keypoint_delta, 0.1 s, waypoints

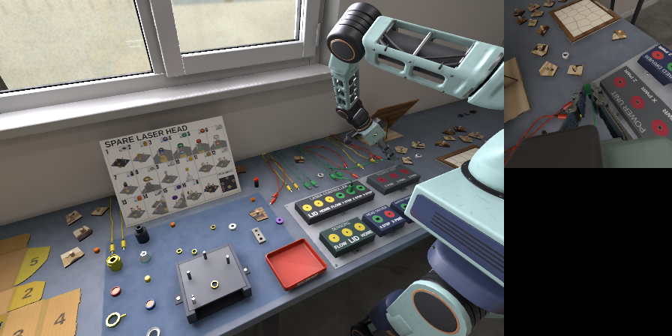R 521 534 830, 70 72 -3, 7 -10 -99, 13. Base. Camera 587, -2 57 82, 100 4 0

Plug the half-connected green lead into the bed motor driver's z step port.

R504485492498503469500498497 B500500500
